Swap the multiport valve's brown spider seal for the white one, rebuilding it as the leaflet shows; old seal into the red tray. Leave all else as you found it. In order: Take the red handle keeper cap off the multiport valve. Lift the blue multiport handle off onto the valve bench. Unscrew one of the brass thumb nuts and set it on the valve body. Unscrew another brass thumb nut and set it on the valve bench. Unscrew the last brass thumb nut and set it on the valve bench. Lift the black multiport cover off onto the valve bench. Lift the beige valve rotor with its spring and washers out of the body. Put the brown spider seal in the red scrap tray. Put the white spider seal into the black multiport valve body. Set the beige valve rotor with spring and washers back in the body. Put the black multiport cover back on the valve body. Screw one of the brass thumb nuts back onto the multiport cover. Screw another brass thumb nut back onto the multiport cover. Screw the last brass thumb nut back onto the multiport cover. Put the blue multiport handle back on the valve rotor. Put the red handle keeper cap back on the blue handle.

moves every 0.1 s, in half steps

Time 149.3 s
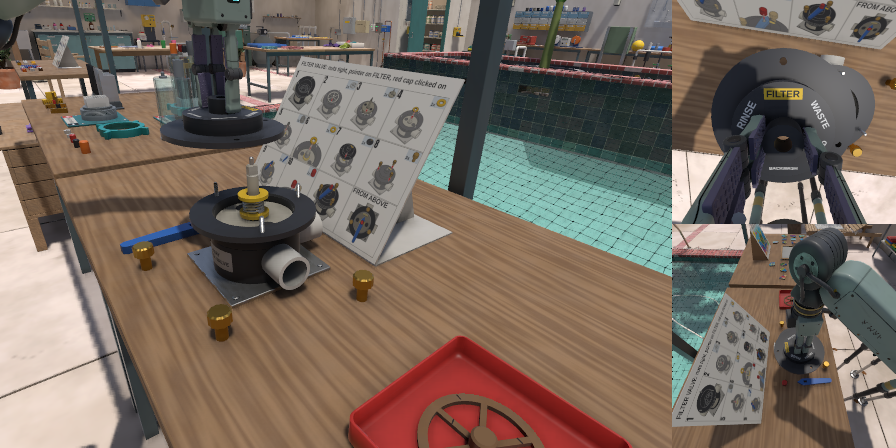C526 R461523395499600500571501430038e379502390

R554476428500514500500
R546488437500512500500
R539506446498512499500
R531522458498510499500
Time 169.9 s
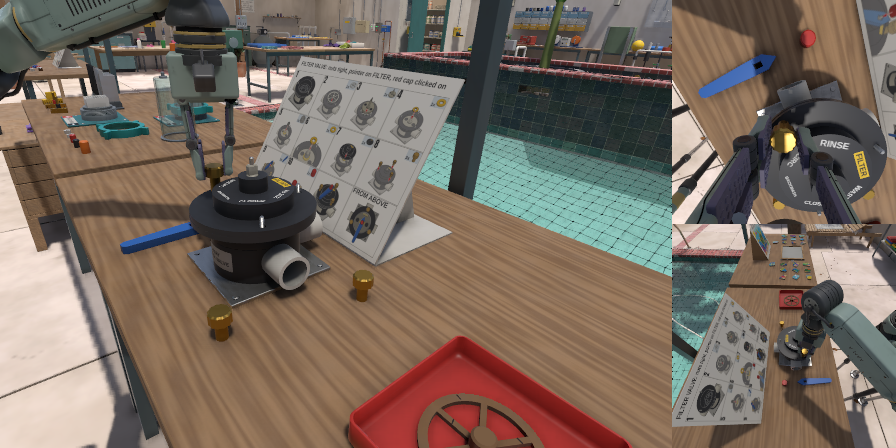C526 R456547390500600500598500518025e372517396

R500500500500612500500e498492496
R500500500500610500500e502504501
R500500500499612502500e502502501
R500500500499612502500e498496499
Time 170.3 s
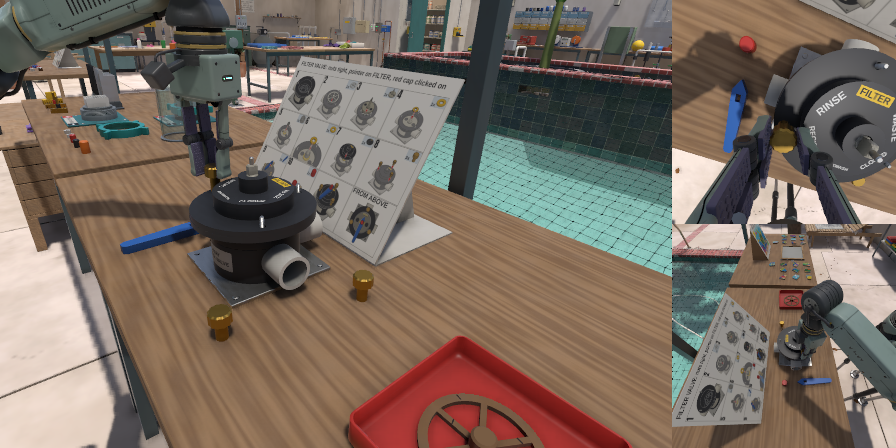C526 R456547390500600500580500439025e372517396

R500500500500612500500e500504503
R500500500500604500500
R500500500500566500500
hold
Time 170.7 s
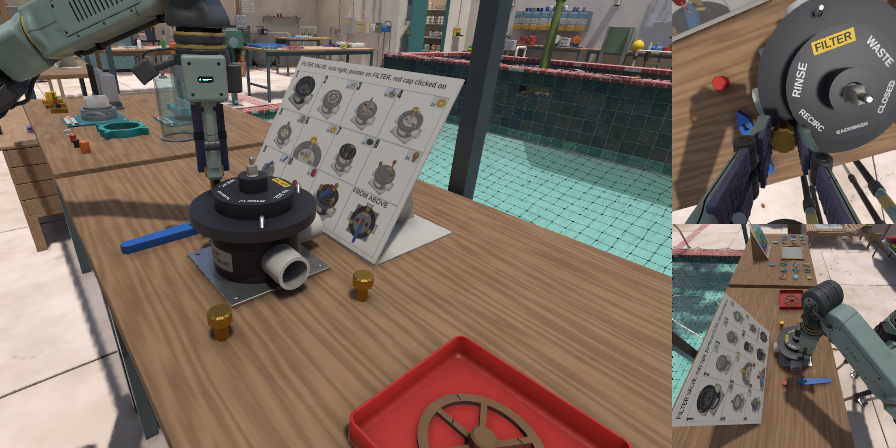C526 R456547390500600500531500405025e373521398

hold
R500500500500500500500
R500500500500492500512
R500500500500454500500e487474487
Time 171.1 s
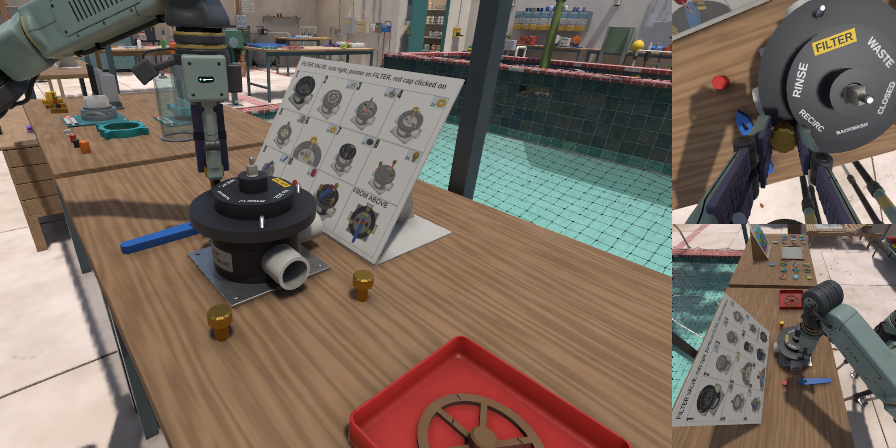C526 R456547390500600500538500407025e373520398

R500500500500412500500
R500500500500394500500
R500500500500390500500
R500500500500390500500e490470481
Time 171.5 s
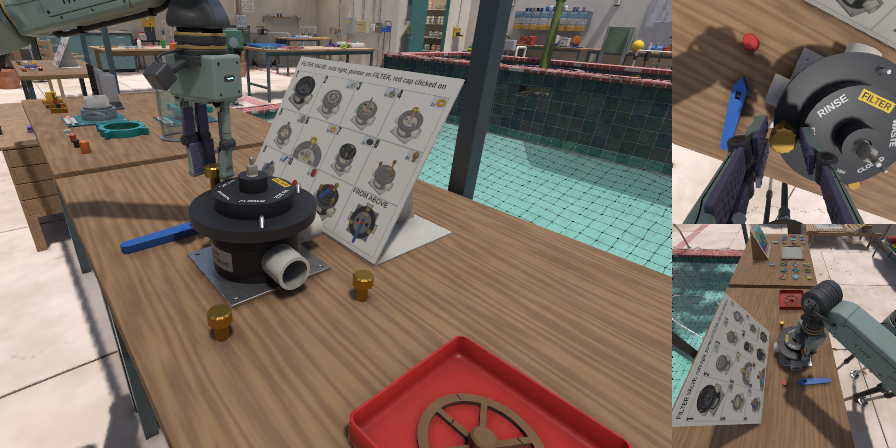C526 R456547390500600500593500462036e369510393

R500500500500392500500e496490492
R499500502500390500500e498496496
R499498502500390500500e498498499
R500498500500390500500e502504504
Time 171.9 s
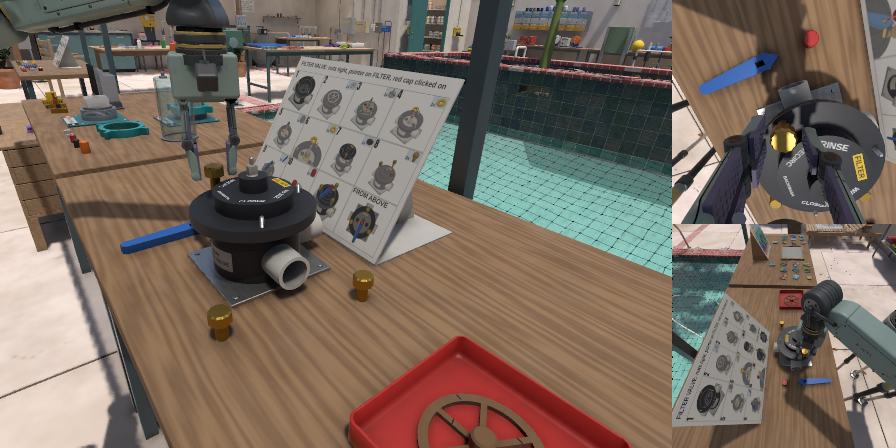C526 R456546390500600500590500543037e369509391

R500500500500388500500e502508504
R500502500500392500500e502502501
R500500500500390500500e500500500
R500500500502388501500e502504504
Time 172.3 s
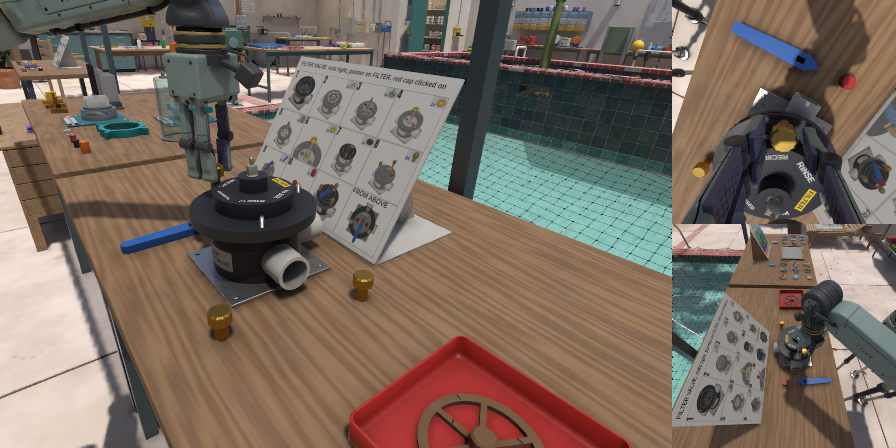C526 R456547390500600500529500596037e369509392

R500500500502388501500e500496497
R500500500500390500500e497492495
R500500500500390500500e498500499
R500500500500390500500e502506504
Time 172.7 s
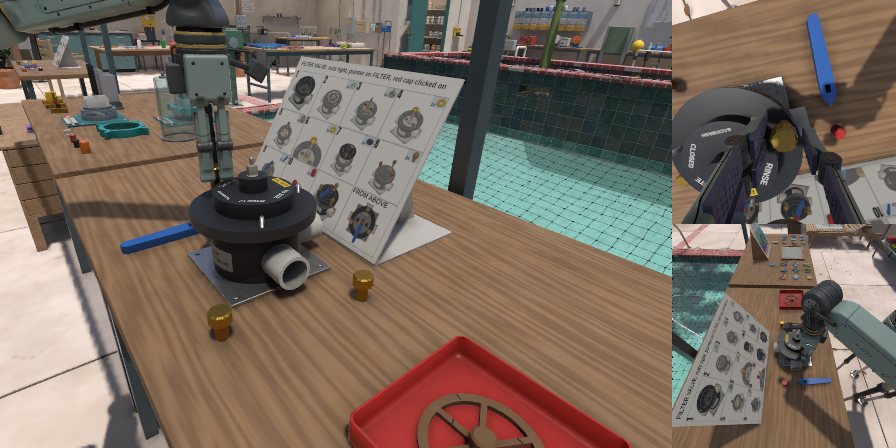C526 R456547390500600500449500586037e369509391

R500500500500388500500e502502501
R500500500500388500500e500500500
R500500500500390500500e500504503
R500500500500390500500e502506504
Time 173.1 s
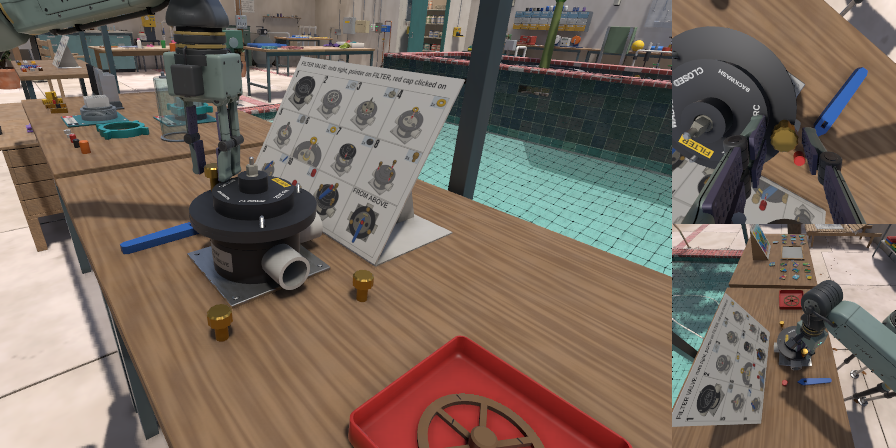C526 R456547390500600500402500519037e369510392

R500500500502390501500e500494497
R500500500502390501500e500494497
R500500500500390500500e500500500
R500500500500390500500e500500500
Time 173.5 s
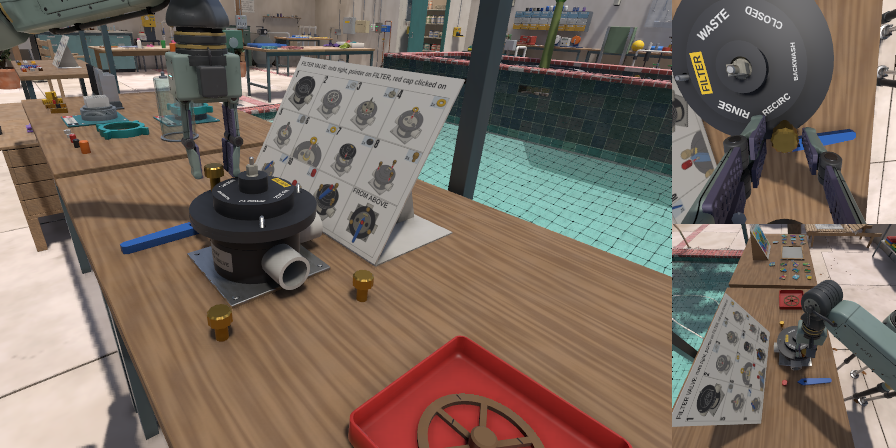C526 R456547390500600500420500440037e369509392

R500500500500398500483e500502500
R500500500500436500500
R500500500500484500500
R500500500500540500500e507524516
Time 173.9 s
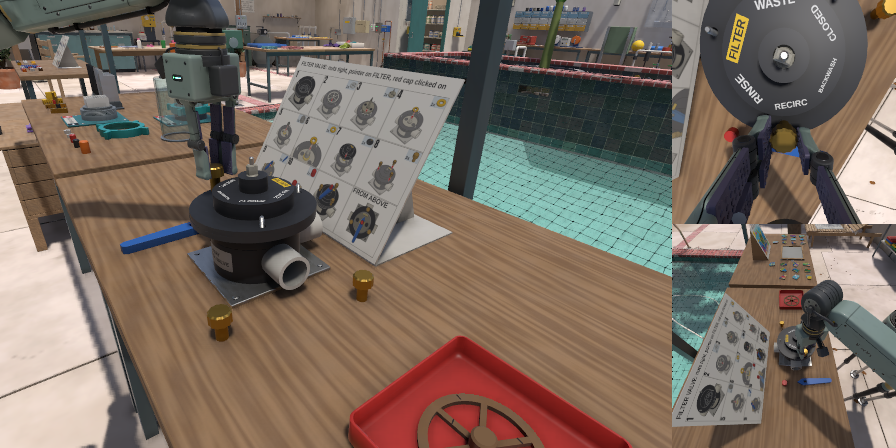C526 R456547390500600500445500417025e369509391

R502500501500586500500
R502500501500608500500
R502500501498612499493e510526513
R502500501498614499504e500502500
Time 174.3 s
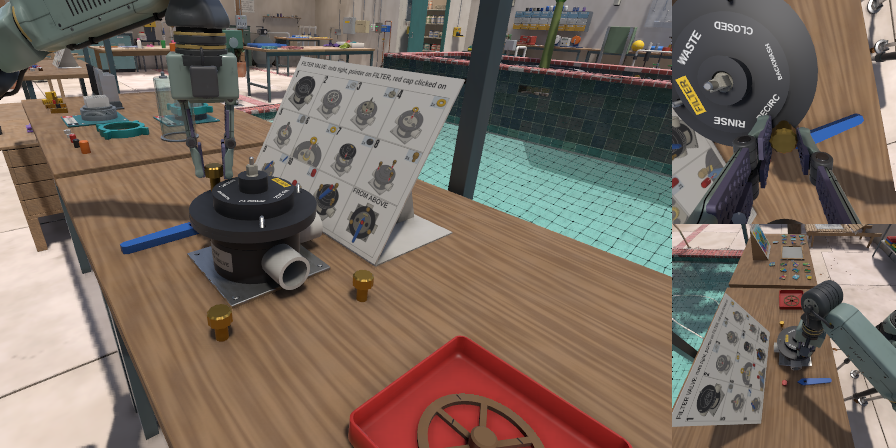C526 R456547390500600500402500480025e372517396

R502500501500612500500e502502501
R502500501500614500500e500504503
R502500501500614500500e498496499
R502500501498610499500e495492496
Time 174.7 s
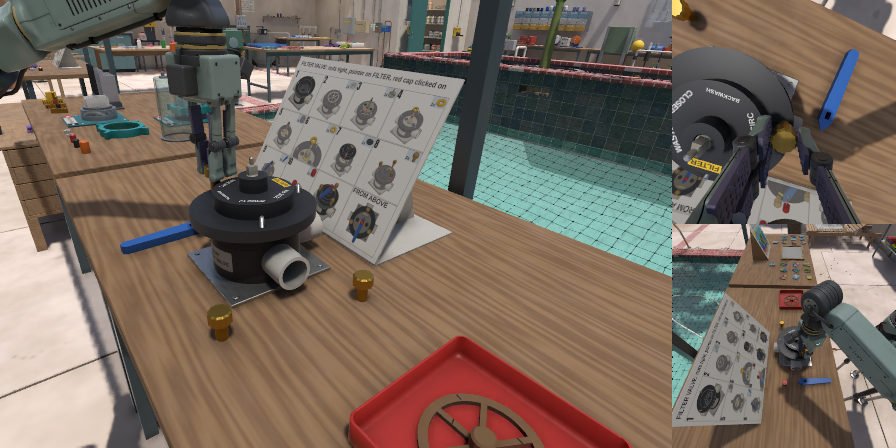C526 R456547390499600500420500560025e372517396

R502500501498614499500e499504502
R502500501500612497500e500504500
R502500501500612497500e497498497
R503500500498610499500e498498499
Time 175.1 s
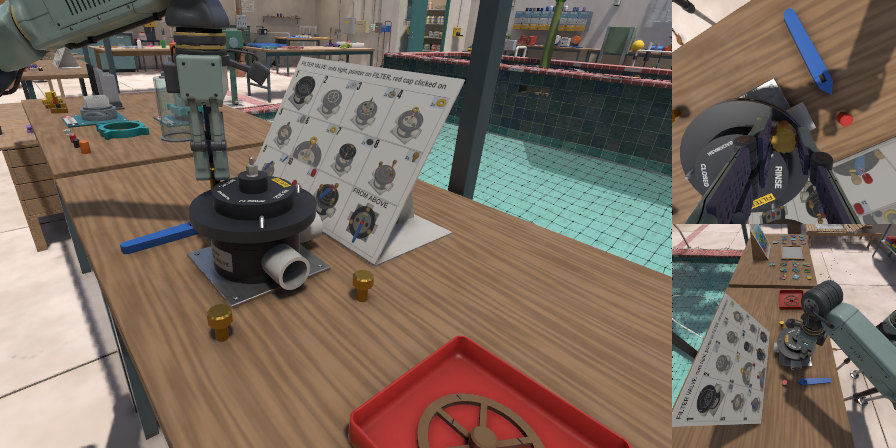C526 R456547390500600500492500600025e371517396

R503500500498608499500e500500500
R502500501498612499500e502502501
R500500500498614499500e500504503
R500500500498612499500e502502501
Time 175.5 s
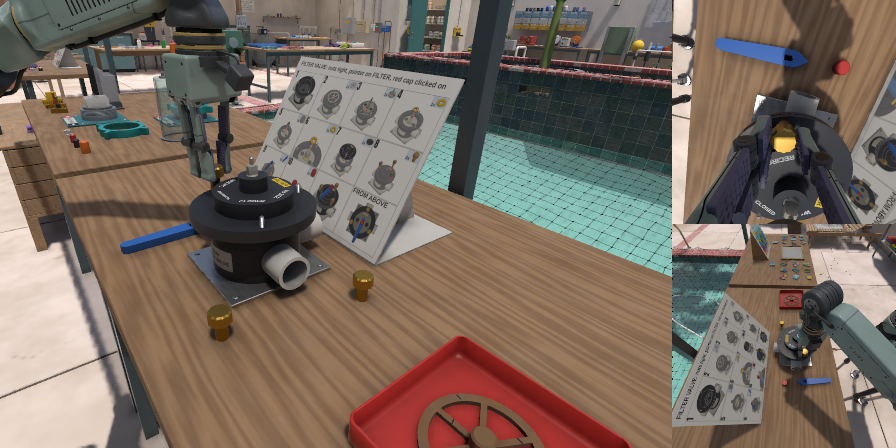C526 R456547390500600500569500573025e371517396

R501500498500612500500e500500500
R501500498500610500500e502502501
R500500500500614500500e500500500
R500500500499610502500e500494497
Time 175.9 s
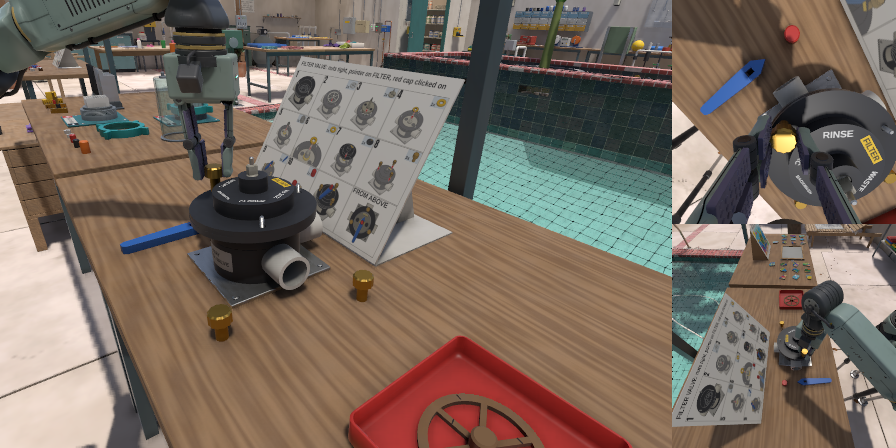C526 R456547390500600500600500498025e371517396

R500500500499610502500e502502501
R500500500499612502500e503504503
R500500500500610500500e500496497
R500500500500612500500e505508504
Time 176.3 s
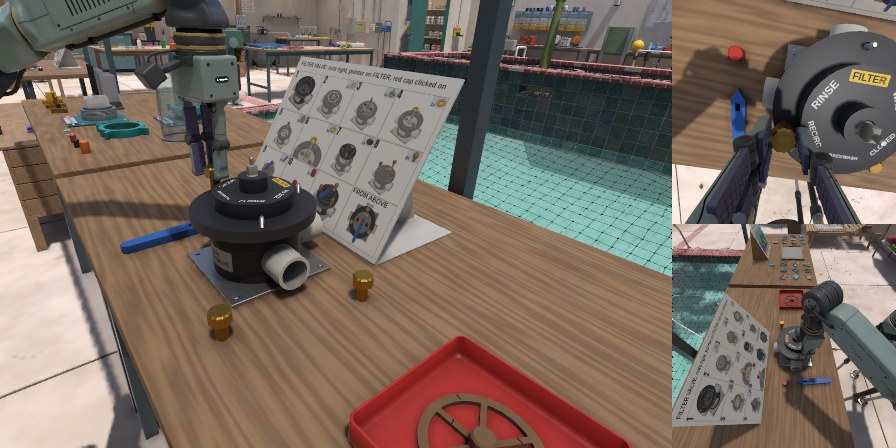C526 R456547390500600500566500425025e371517396

R500500500500606500500e503504503
R500500500500566500500e498496499
R500500500500522500500
hold
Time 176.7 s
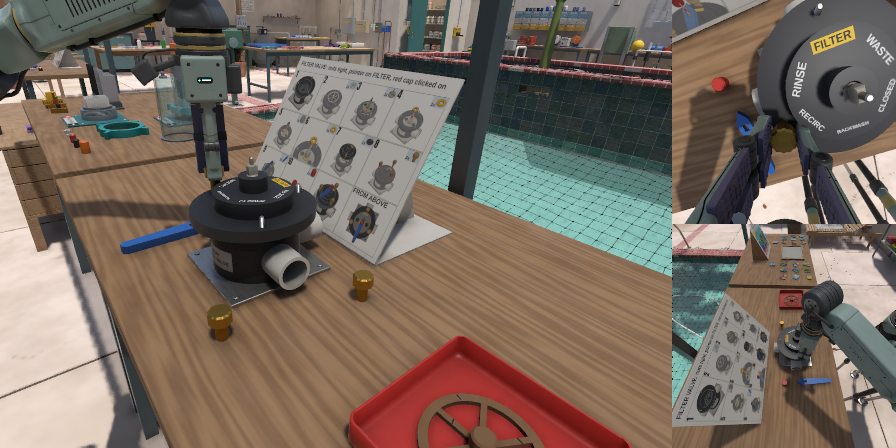C526 R456547390500600500531500405025e372517396

hold
R500500500500456500512
R500500500500412500500e485454475
R500500500500396500500
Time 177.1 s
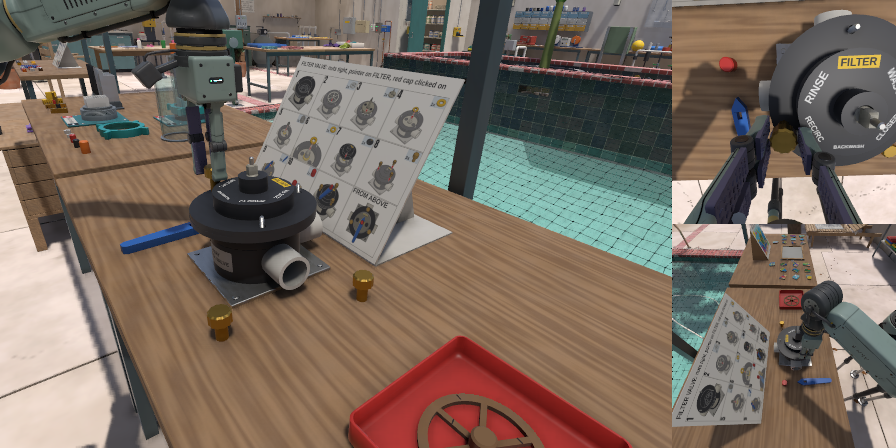C526 R456547390500600500567500426032e370513394

R500498500500392500500e493472484
R502500501500394500500e500496497
R502500501500396500500e500502500
R500500500500396500500e498500499
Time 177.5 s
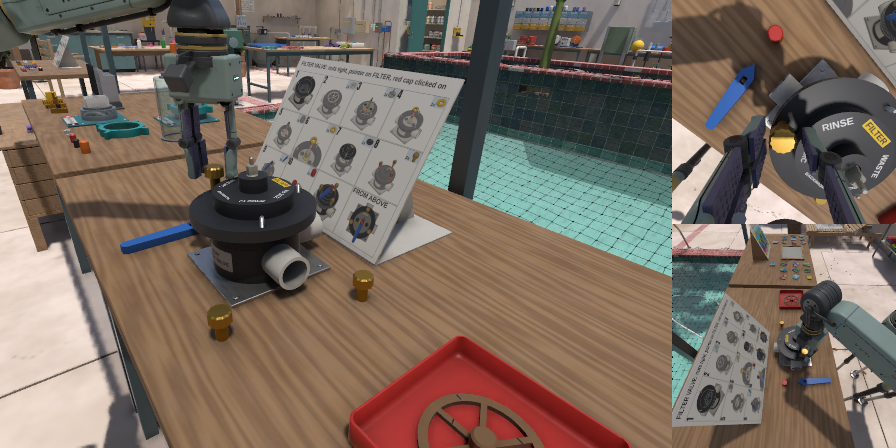C526 R456547390500600500600500496037e369509392

R498500499500396500500e498500499
R500500500500396500500e498498499
R500500500500394500500e499502502
R500500500500396500500e502510507
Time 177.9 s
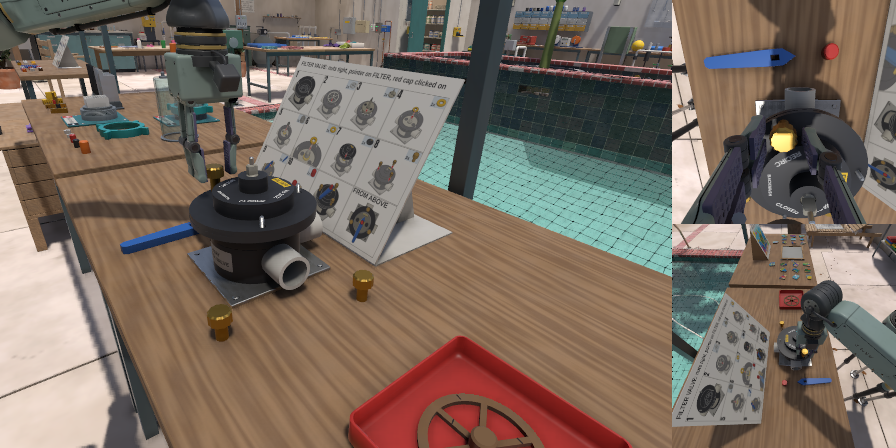C526 R456547390500600500573500568037e369509392

R500500500502396501500e500500500
R500500500502394501500e498494496
R500500500500396500500e499502502
R500500500500396500500e498498499
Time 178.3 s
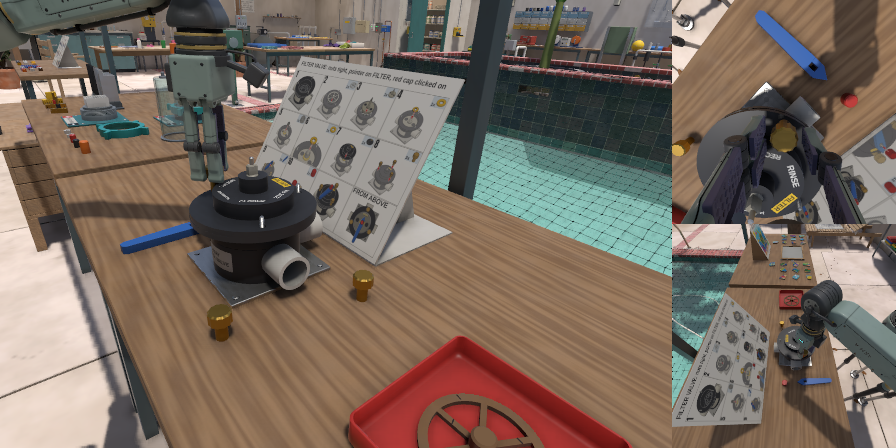C526 R456547390500600500503500600037e369509392

R500500500500396500500e498496496
R500500500500394500500e500504503
R500500500500394500500e502510507
R500500500500394500500e498498499
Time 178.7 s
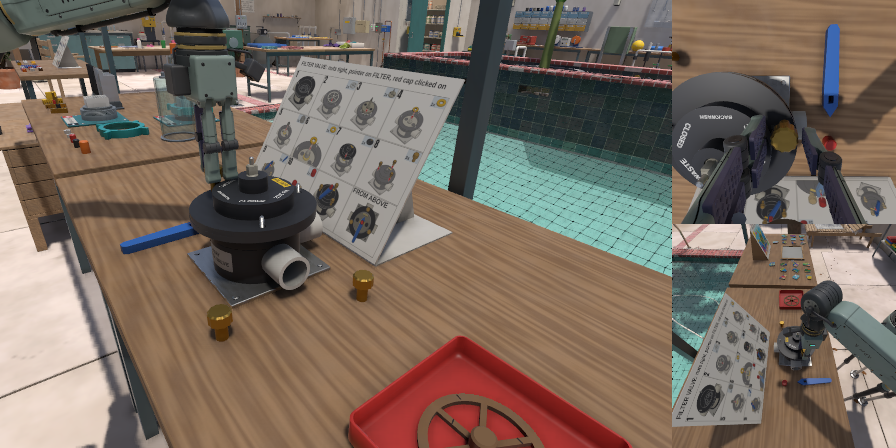C526 R456547390500600500430500572037e369510392

R500500500500404500479e500500500
R500500500500440500500e502506504
R500500500500484500500
R500500500500538500500
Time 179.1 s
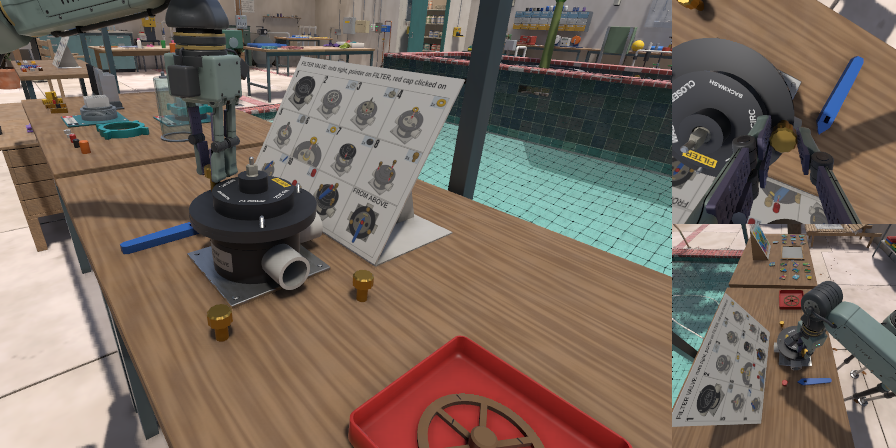C526 R456547390500600500411500546026e369510392

R501500498500582500500
R501500498500604500500e515534520
R501500498500606500500e510522513
R501500498500606500500e502506504
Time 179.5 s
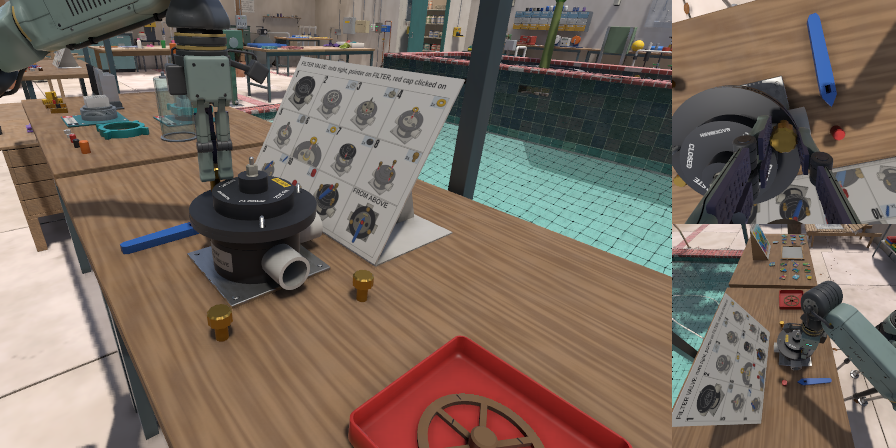C526 R456547390500600500466500594025e371517396

R500500500498606499500e503504503
R500500500498606499500e502504501
R500500500498606499500e498494496
R500500500500604500500e500500500
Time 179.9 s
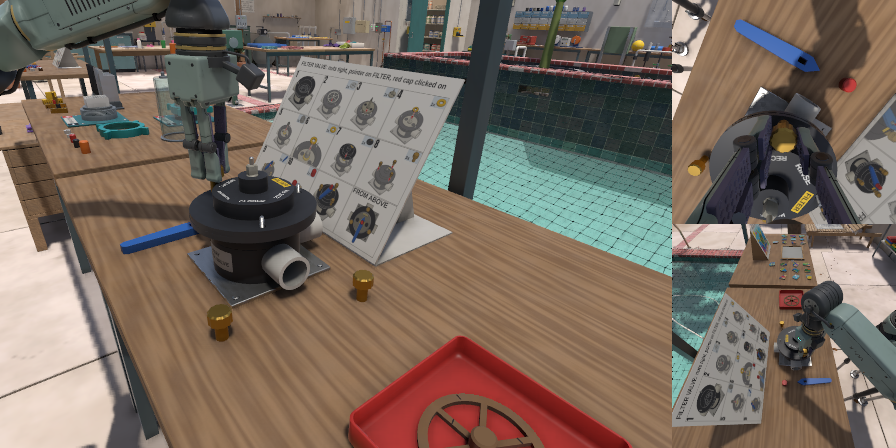C526 R456547390500600500544500590025e371516396

R500500500499602502500e503504503
R500500500499604502500e502500501
R500500500500604500500e498498499
R500500500499608502500e500498500
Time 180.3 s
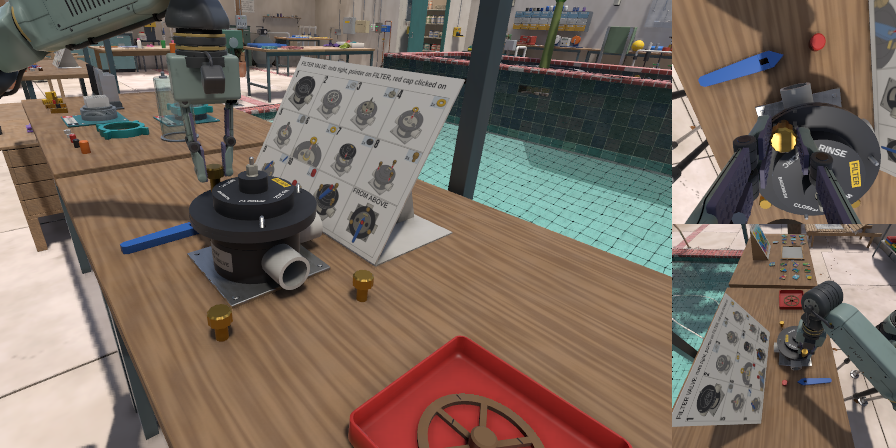C526 R456547390500600500594500533025e371517396

R500500500499606502500e501498498
R500500500500606500500e503506503
R502500501500604500500e502502501
R502500501500604500500e500492497
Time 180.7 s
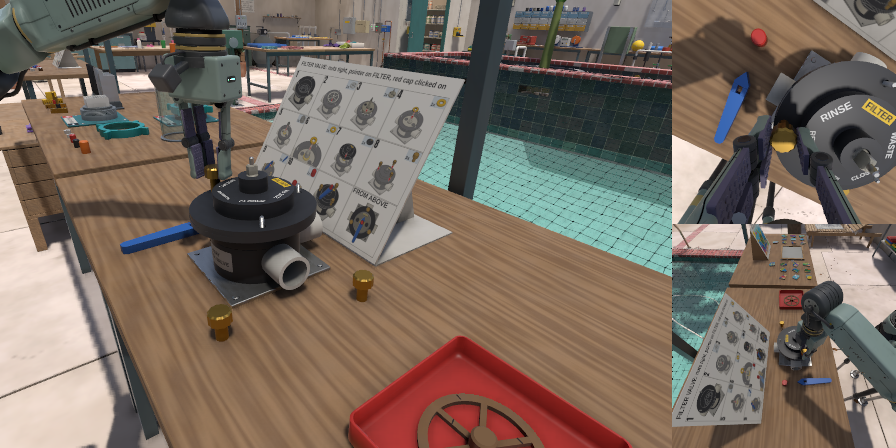C526 R456547389500600500589500455025e372517396

R502500501500598500500e500498500
R502500501500562500500
hold
hold
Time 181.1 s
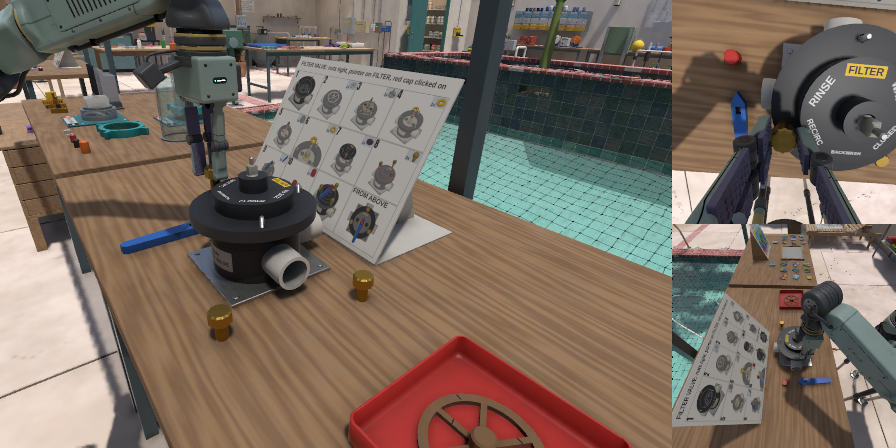C526 R456547390500600500568500426025e372518397

hold
R502500501500502500512
hold
hold
hold
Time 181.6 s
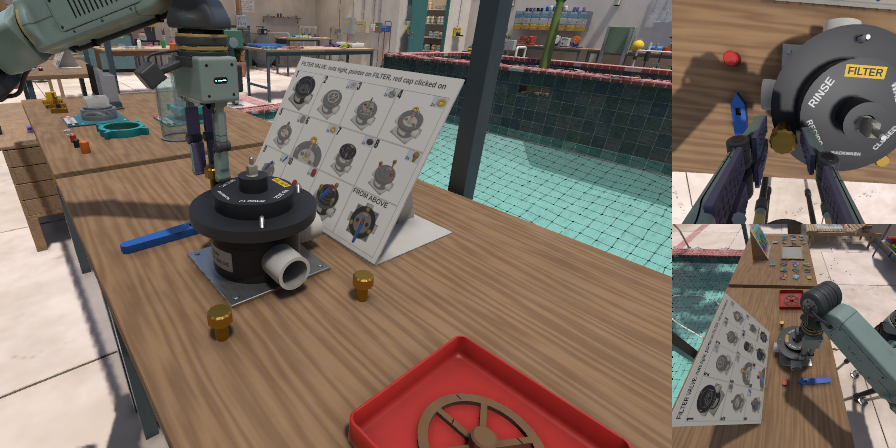C526 R456547390500600500567500426037e372518397

hold
hold
R498488499500496500500
R498468499500492500500
